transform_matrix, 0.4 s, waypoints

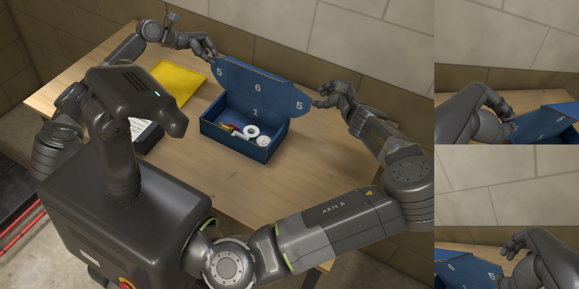R 603 -149 1087, 13 76 -64, 99 -3 16, 30, tips 15 25 124, 23 69 125, 6 69 125, -10 41 66, -21 39 60. L 625 214 1045, 0 -79 -61, -100 0 0, 0, tips 15 -38 124, 23 -51 125, 6 -51 126, -10 -43 56, -22 -42 51. Base. Camera -246 -356 1870, 54 35 -77, 54 -84 0
right matrix: -0.101 0.987 0.125 0.603 0.647 -0.030 0.762 -0.149 0.755 0.158 -0.636 1.087; gripper: 0.030; thumb: 0.015 0.025 0.124; index: 0.023 0.069 0.125; middle: 0.006 0.069 0.125; ring: -0.010 0.041 0.066; little: -0.021 0.039 0.060
left matrix: 0.002 -1.000 -0.003 0.625 -0.613 0.001 -0.790 0.214 0.790 0.004 -0.613 1.045; gripper: 0.000; thumb: 0.015 -0.038 0.124; index: 0.023 -0.051 0.125; middle: 0.006 -0.051 0.126; ring: -0.010 -0.043 0.056; little: -0.022 -0.042 0.051
base: 0.000 0.000 0.000

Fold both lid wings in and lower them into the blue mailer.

right matrix: -0.024 0.999 0.040 0.616 0.627 -0.016 0.779 -0.149 0.778 0.044 -0.626 1.074; thumb: 0.014 0.024 0.124
left matrix: 0.003 -1.000 -0.004 0.625 -0.611 0.001 -0.791 0.214 0.791 0.005 -0.611 1.045; thumb: 0.017 -0.055 0.118; index: 0.021 -0.042 0.122; middle: 0.006 -0.043 0.121
